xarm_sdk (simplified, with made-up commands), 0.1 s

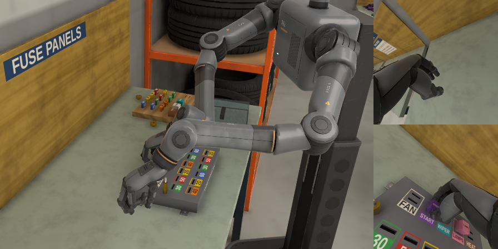R 585 100 65, 0 1 -100, 91 -42 0, 23, tips 17 26 123, 25 65 125, 6 66 124, -14 43 56. L 667 436 168, -1 1 -100, -98 -17 1, 30, tips 17 -24 124, 26 -70 125, 6 -70 124, -13 -40 67. Base. Camera 739 1327 872, -18 -87 -46, -98 18 5
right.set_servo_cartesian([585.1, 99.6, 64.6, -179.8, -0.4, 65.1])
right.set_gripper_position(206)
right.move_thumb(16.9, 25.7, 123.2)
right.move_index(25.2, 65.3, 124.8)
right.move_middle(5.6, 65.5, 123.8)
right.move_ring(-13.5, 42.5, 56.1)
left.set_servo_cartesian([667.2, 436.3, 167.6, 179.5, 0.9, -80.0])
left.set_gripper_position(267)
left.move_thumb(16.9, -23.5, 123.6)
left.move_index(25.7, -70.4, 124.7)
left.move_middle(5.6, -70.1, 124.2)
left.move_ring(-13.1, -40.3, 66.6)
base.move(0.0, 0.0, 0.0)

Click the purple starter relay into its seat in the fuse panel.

right.set_servo_cartesian([585.0, 99.0, 62.2, -179.7, -0.2, 65.1])
right.set_gripper_position(72)
right.move_thumb(21.3, 62.3, 107.8)
right.move_index(23.7, 44.4, 117.2)
right.move_middle(5.6, 49.0, 116.4)
right.move_ring(-13.4, 42.2, 56.8)
left.set_servo_cartesian([667.3, 436.3, 167.9, 179.5, 0.9, -80.0])
left.set_gripper_position(271)
left.move_thumb(17.0, -23.2, 123.6)
left.move_index(25.4, -70.6, 124.8)
left.move_middle(5.6, -70.3, 124.3)
left.move_ring(-13.1, -40.3, 66.7)
base.move(-0.1, 0.0, 0.0)
